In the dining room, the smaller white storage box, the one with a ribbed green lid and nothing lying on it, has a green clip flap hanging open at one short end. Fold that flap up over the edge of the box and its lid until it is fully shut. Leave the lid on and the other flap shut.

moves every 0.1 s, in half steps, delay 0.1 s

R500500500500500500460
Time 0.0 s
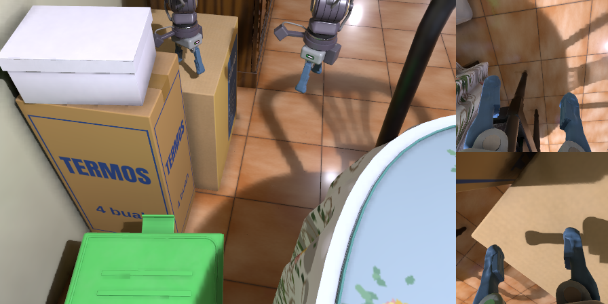C550 R473662463501600491425506566072e496554448 L546642424493600499554505584072e584538424

R512492494494502502460
R528478483486506506460
R545458465476508512460e529458471
R555442447468510517460e515438462
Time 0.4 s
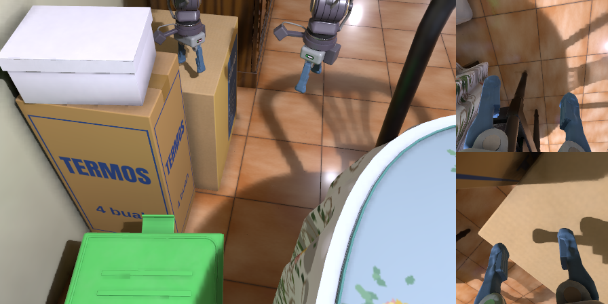C550 R476658461497599484426508567052e499551446 L546642424493600499554505584072e584538424

R553430427466510523460e499424458
R542422411468510525460e483422462
R528418399470508527466e487428470
R516418394472506527500e500432476
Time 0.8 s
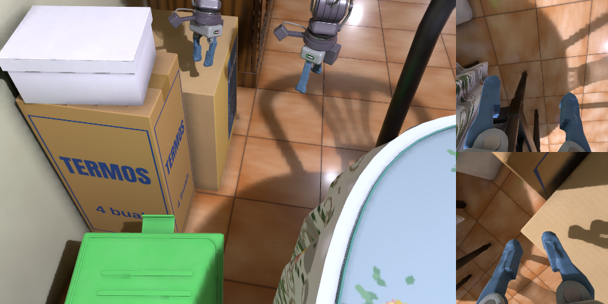C550 R484645447482593467429511570016e498538439 L546642424493600499554505584072e584538424

R504420390477506528500e512440482
R496422388481504528500
R486424386483502528500e516446488
R480424386483502528500e500448490
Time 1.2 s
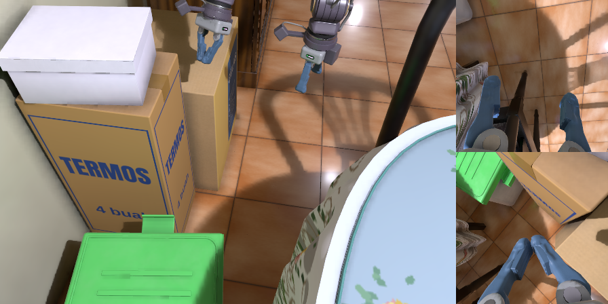C550 R484632428468584456429509570000e500527436 L546642424493600499554505584072e584538424

R474426388484500526500e496456494
R470428389486500526500e504460496
R468430389488498526500e508460496
R468430389488498526500
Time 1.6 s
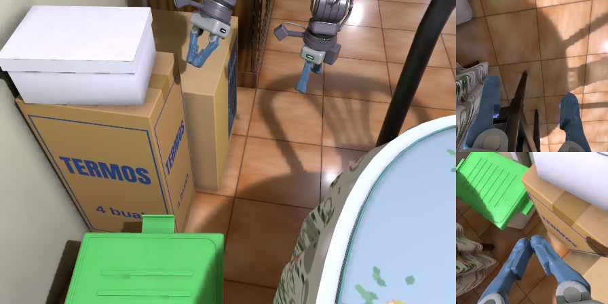C550 R480619409455574450428503569000e500519435 L546642424493600499554505584072e584538424

R466430391490496524500
R462432391490496524500
R464438399492496522500
R468446413492496520500
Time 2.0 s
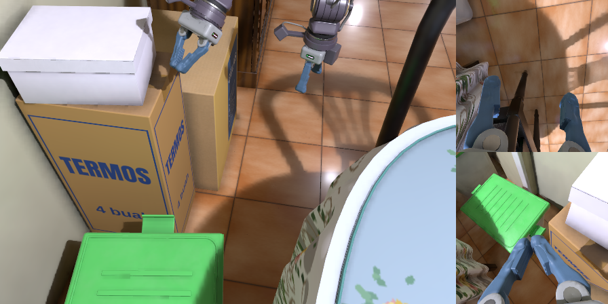C550 R474608390447564445426496567000e502515435 L546642423493600498554505584072e584538424

R477462438494496514500
R489480466
R496492488
hold
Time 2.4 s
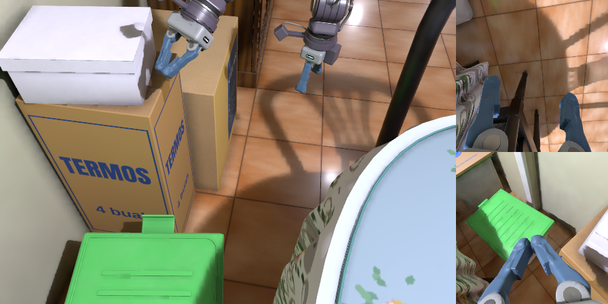C550 R471603382444559443425494566000e503515435 L546642423493600499554505584072e584538424

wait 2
R500504500 L500502500
R500508500 L500506500
R500514500e494514500 L500514500e500514500
R500522500e494522500 L500522500e500522500
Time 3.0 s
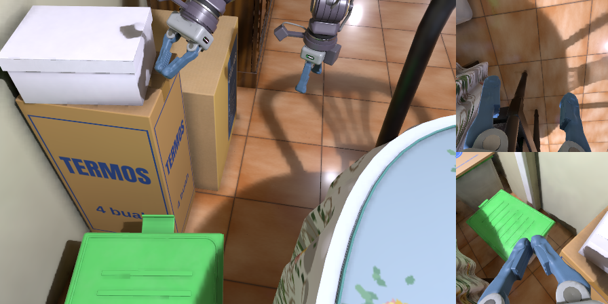C550 R471603382444559442425494566000e503516435 L546642423493600499554505584072e584539424

R500532500e496532500 L500532500e500532498
R500538500e498538500 L500538500e500538500
R500546500e500546500 L500546500e500546500
R500554500e500552500 L500552500e500552502
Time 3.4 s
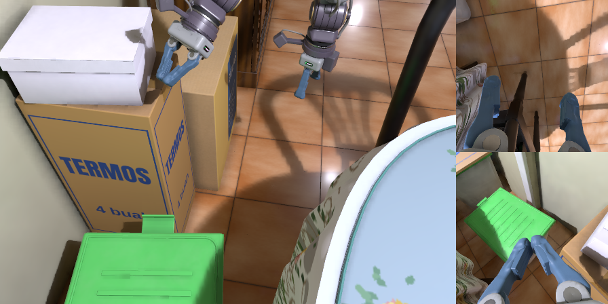C550 R471609382444559442425494566000e502522435 L546648423493600499554505584072e584546424

R500562500e500562500 L500560500e498560504
R500562500e500562500 L500562500e498560506
R500554502e500554500 L500554502e498554502
R500550500e500550500 L500552500e500550500
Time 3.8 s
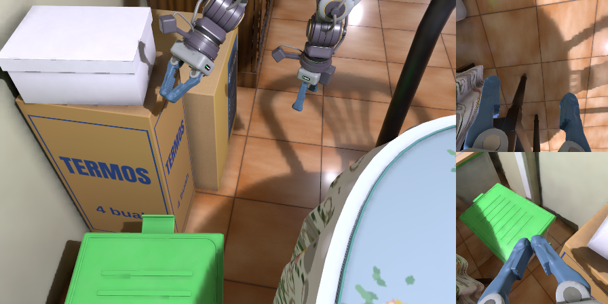C550 R471620382444559442425494566000e503533435 L546658423493600499554505584072e583556425

R500552500e500552500 L500552500e500552500
R500550500e500550500 L500552498e500552500
R500550500e500550500 L500550500e500550500
R500548500e500548500 L500548500e500548498
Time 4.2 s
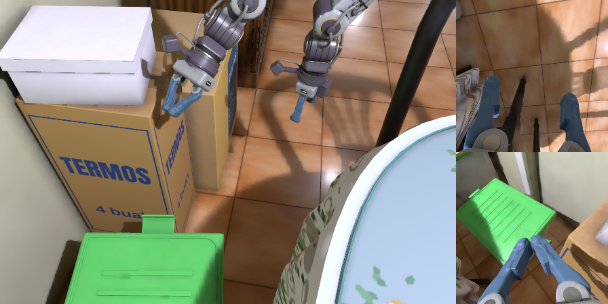C550 R471628382444559442425494566000e503542435 L546667423493600499554505584072e583565425

R500550500e500552500 L500550500e500550498
R500556500e500556500 L500556500e500556500
R500556500e500556500 L500556500e502556500
R500556500e500556500 L500556500e500556500
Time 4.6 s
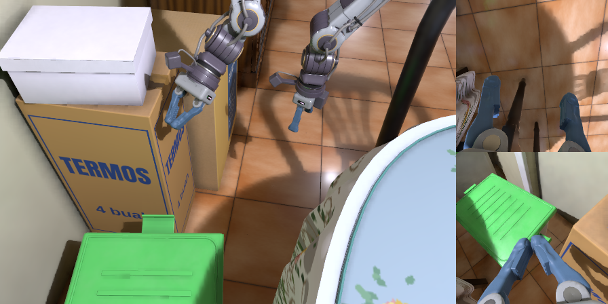C550 R471638382444559442425494566000e503551435 L546677423493600499554505584072e583574425

R500556500e500556500 L500556500e500556500
R500558500e500558500 L500558500e500558502
R500552500e500552500 L500552500e502552500
R500552500e500552500 L500552500e500552500
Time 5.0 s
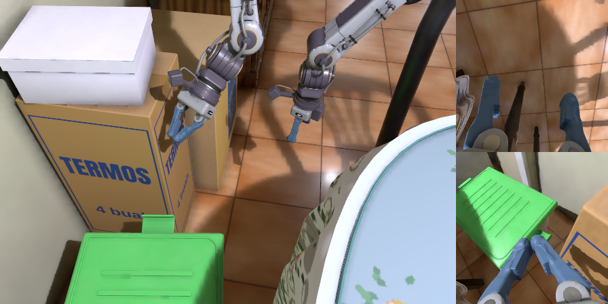C550 R471648382444559442425494566000e503561435 L546686424493600499554505584072e583584425

R500550500e500550500 L500550500e500550498
R500554500e500554500 L500554500e500554500
R500552500e500552500 L500552500e500552500
R500552500e500552500 L500552500e500552500
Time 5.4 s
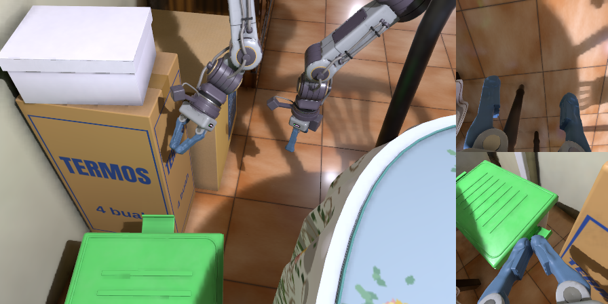C550 R471657382444559442425494566000e503570435 L546695424493600499554505584072e583593425

R500552500e500552500 L500552500e500552500
R500552500e500552500 L500552500e500552500
R500552500e500552500 L500552500e500552500
R500554500e500554500 L500554500e500552500
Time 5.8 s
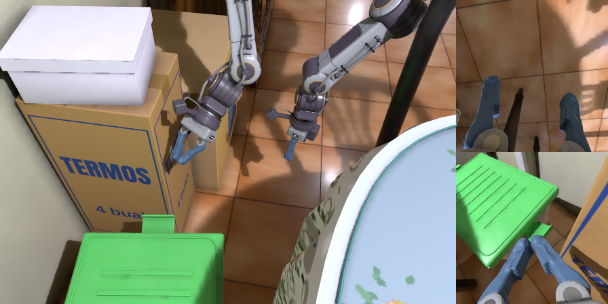C550 R471666382444559442425494566000e503579435 L546705424493600499554505584072e583602425

R500554500e500554500 L500554500e500554500
R500554500e500554500 L500554500e500554500
R500552500e500552500 L500552500e502552498
R500552500e500552500 L500552500e502554498
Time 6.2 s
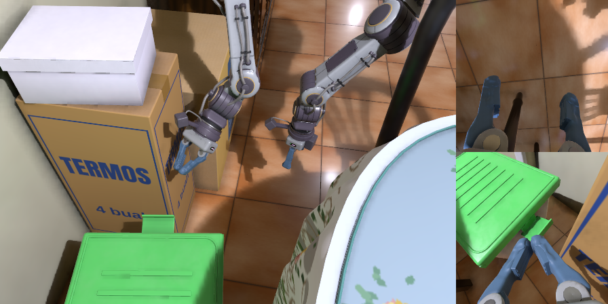C550 R471675382444559442425494566000e503588435 L546714424493600499554505584072e583611425

R500556500e500556500 L500556500e500556500
R500556500e500556500 L500556500e500554500
R500556500e500556500 L500554500e500554500
R500554500e500554500 L500554500e500554500
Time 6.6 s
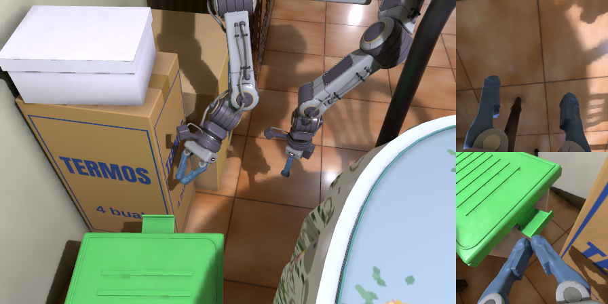C550 R471685382444559442425494566000e503598435 L546724424493600499554505584072e583621425

R500552500e500552500 L500552500e500554500
R500550500e500550500 L500552500e500552500
R500546500e500546500 L500546500e502548498
R500540500e500540500 L500540500e502542496
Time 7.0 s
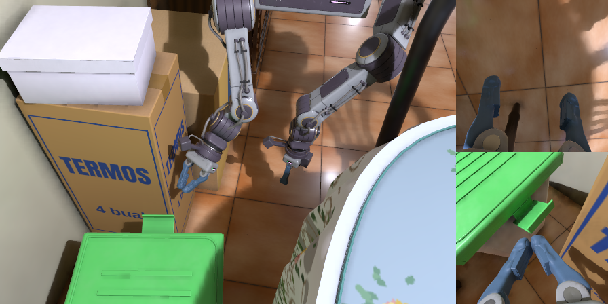C550 R471694382444559442425494566000e503607435 L546733424493600499554505584072e584630425

R500534500e500534500 L500532500e502534494
R500524500 L500526500e500526498
R500516500 L500516500e500516498
hold
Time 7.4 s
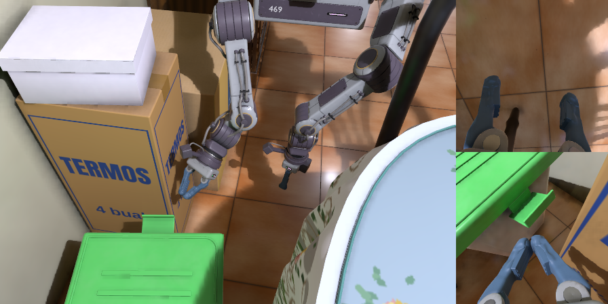C550 R471699382444559442425494566000e503611435 L546738424493600498554505584072e584635424

hold
hold
R490524494500502500500 L500502500
R480546486502504500500
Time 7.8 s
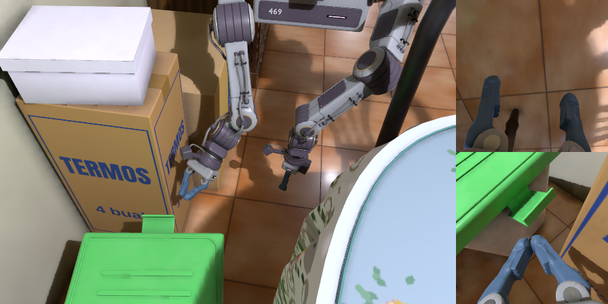C550 R471700382444559442425494566000e502613435 L546738423493600498554505584072e584635424

R472562479
R468564475
R465556471
R465544469
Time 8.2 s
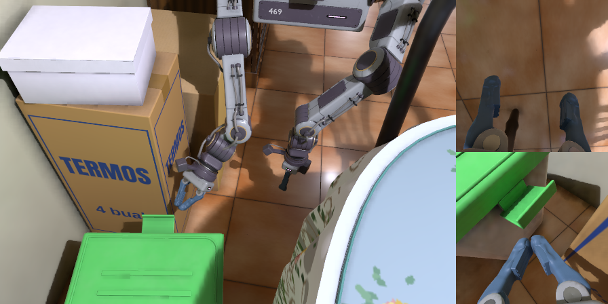C550 R466710378442560444427493568000e500626436 L546739424493600498554505584072e584635424

R471528471
R478512476
R486498486
R494486494
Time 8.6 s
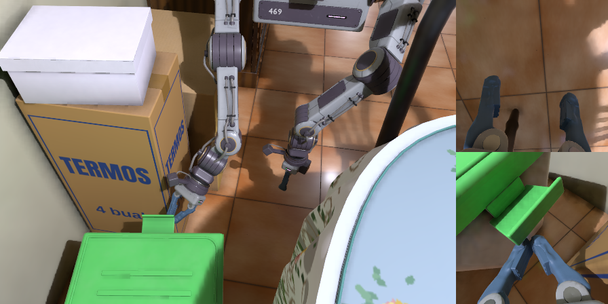C550 R461714373443560444427493568000e498633438 L546739424493600499554505584072e584635424

R498478494498500500500
R500472488498498498500
R500470480
R498468476498498498500
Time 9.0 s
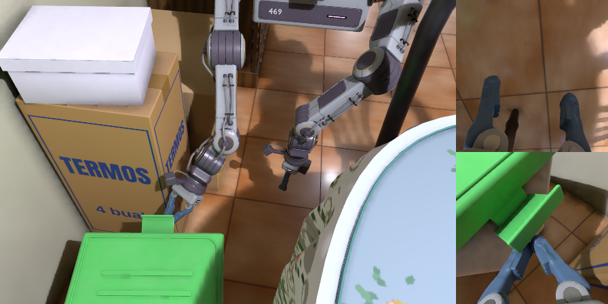C550 R461710372443560443426494567000e498628437 L546739424493600499554505584072e584635424

R498470474498498498500
R500470474498498498500
R500474474498496498500
R500476474496496498500
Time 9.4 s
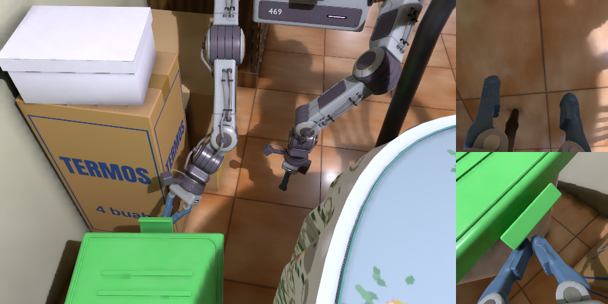C550 R461705368445560442425495566000e498625436 L546739424493600499554505584072e584635424

R500480476
R500486476498498498500
R500492482
hold
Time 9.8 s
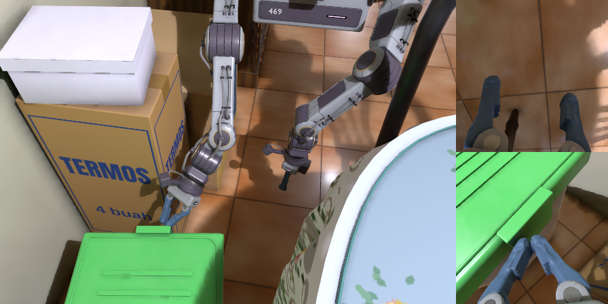C550 R461702363446559440424497565000e497625436 L546739424493600499554505584072e584635424

hold
hold
hold
R508482510500500500540
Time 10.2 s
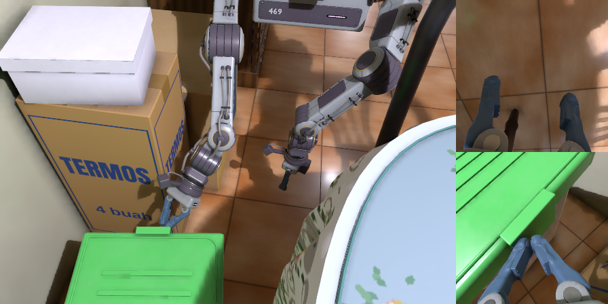C550 R461702363447560440424497565000e497625436 L546739424493600499554505584072e584635424

R518464522500500500540e502438490
R529446535500500500540
R535436543500500500540
R537432549500500500540
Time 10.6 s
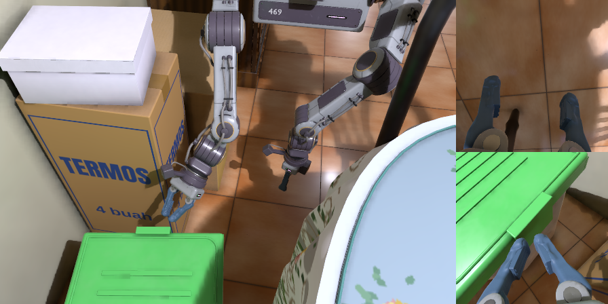C550 R465694368447559440424498565015e498612435 L546739423493600499554505584072e584635424

R537432549500500500540
R533440543502500500540
R527450536502500500539
R516468522
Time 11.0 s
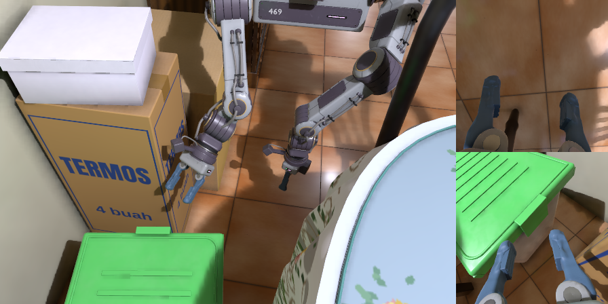C550 R470683376447559439423498564051e502598436 L546739424493600499554505584072e584635424

hold
hold
hold
hold
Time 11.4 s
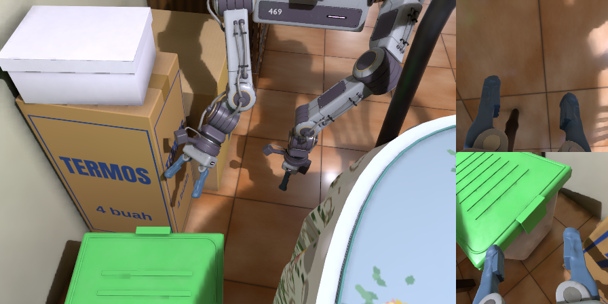C550 R471681377447560440424498565072e502595437 L546739424493600499554505584072e584635424

hold
hold
hold
hold
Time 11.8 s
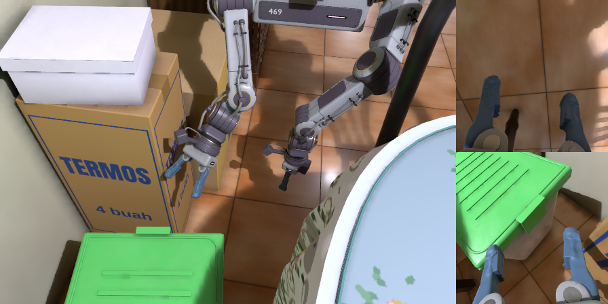C550 R471681377447560440424497565072e502595437 L546739424493600499554505584072e584635424

hold
hold
hold
hold
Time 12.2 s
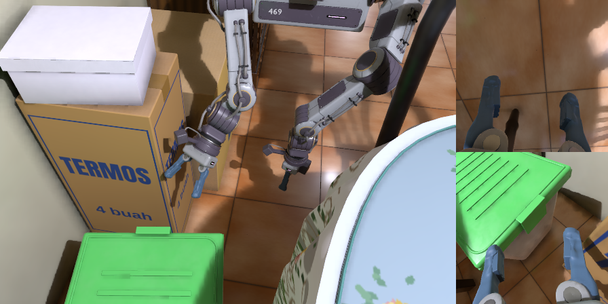C550 R471681377447560440424497565072e502595437 L546739424493600499554505584072e584635424

done
